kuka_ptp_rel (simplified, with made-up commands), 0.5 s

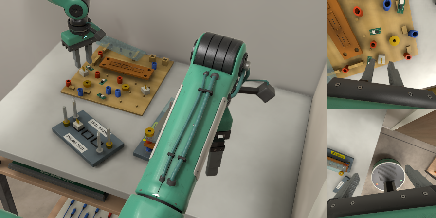R joints 49 5 -50 89 43 -115 58, 578 10 301, 0 0 -100, 0 -100 0, 110. L joints -21 74 -16 90 71 -53 -54, 342 624 63, 1 0 -100, -86 -51 0, 31. Torso joints 857. Base. Camera 384 -530 917, 14 72 -68, 99 -15 5

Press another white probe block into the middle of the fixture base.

L: PTP_REL {A1 4.10, A2 -5.10, A3 -1.91, A4 -4.01, A5 -3.16, A6 -1.80, A7 4.02}
